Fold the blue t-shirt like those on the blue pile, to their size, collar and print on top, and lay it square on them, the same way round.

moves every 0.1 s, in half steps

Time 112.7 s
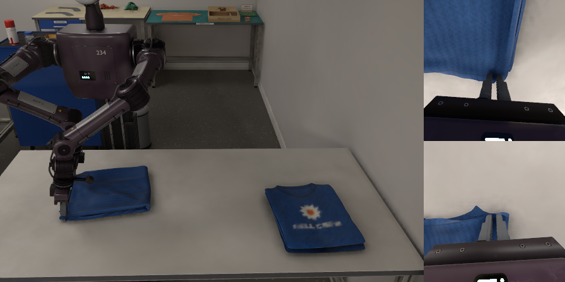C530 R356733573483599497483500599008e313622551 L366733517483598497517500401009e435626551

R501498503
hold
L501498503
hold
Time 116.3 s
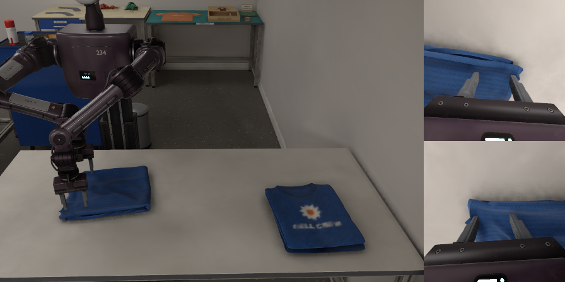C530 R368727574500600500597500526065e303629556 L377727520500600500403500474065e431614550

R507500504499514502500 L510500503500514500500
R508500502499512502500 L507500504500512500500e503506499
R506500501500510500500e496514507 L505500503499510502500e508508498
Re487520511
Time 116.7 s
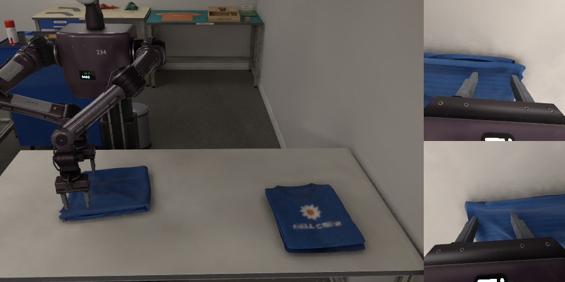C530 R369728574500600500598500518065e303631556 L379728520500600500402500482065e432614549

R501500503500502500500 L501498503500502500500
L500498504
hold
hold
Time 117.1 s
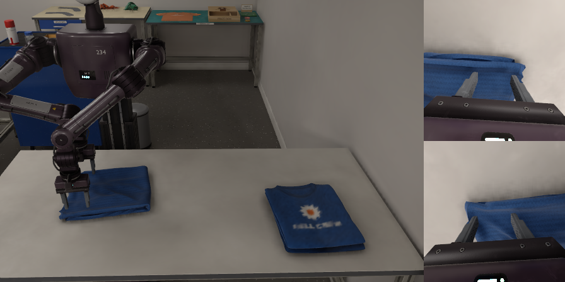C530 R369728574500600500598500517065e303633557 L378728521500600500401500483065e432614549

R504502502 L504502502
R504504502 L504504502
R501508503499498497500 L502508501499500497500
R502510501499496497500 L502510501
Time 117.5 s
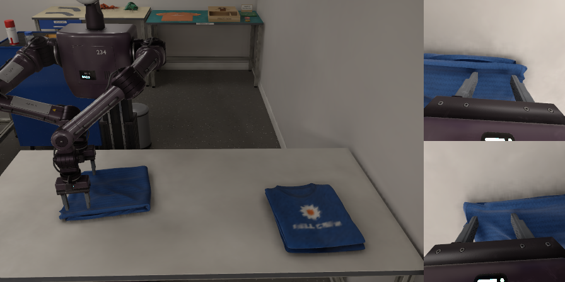C530 R369729574501600500598499518065e302634557 L379729521501600500401501483065e432615550

R504512502 L504512502
R504514502501496498500 L506514501501500498500
R504516502 L505514503e492520502
R504516502499496497500 L503514504499500497500e495524504
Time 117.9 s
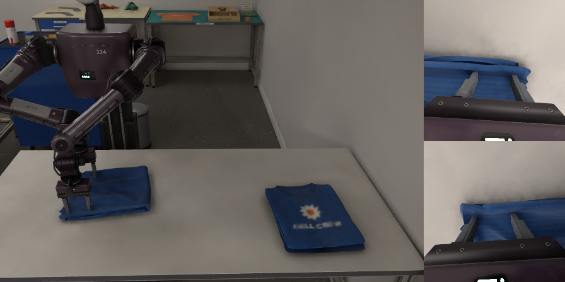C530 R370733574502600501598498521065e302635558 L379733521502600501401502483065e430618550

R504514502499496497500 L504514502e496528503
R504512502 L504512502
R504508502500498500500 L504508502
R504506502 L504506502
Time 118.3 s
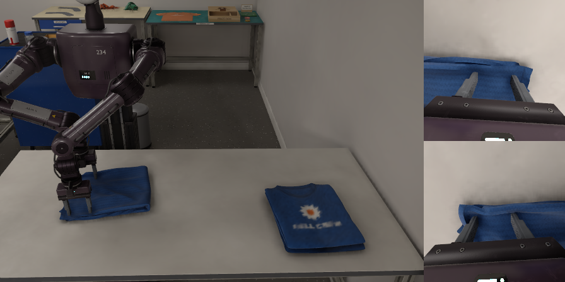C530 R370735574503600501597497523065e302636559 L380735521503600500401503483065e430621550

R504504502500498500500 L504504502
L504502502501500498500
hold
R502504501 L503502504500500500500
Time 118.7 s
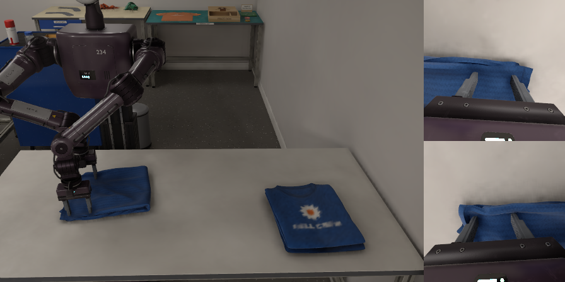C530 R370735574503600501597497524065e302636558 L380735521504600500402504483065e430622551

hold
hold
hold
R505504503499500497496 L505502503500500500496
R508504502499500497490 L507502504500500500490
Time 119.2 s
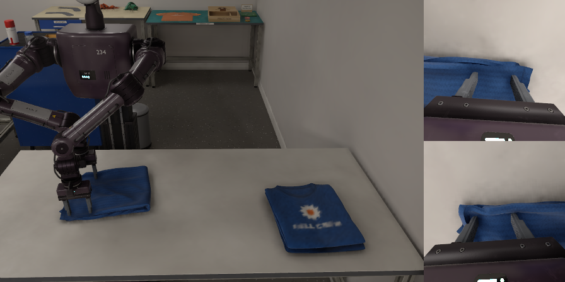C530 R370735574503600501597497524065e302637559 L380735521503600500402503483065e430621550

R508502502 L510502503501500498500
R510504503500500500490 L510502503501500498490
R510504503 L510502503
R509502505501500498490 L510502503500500500493
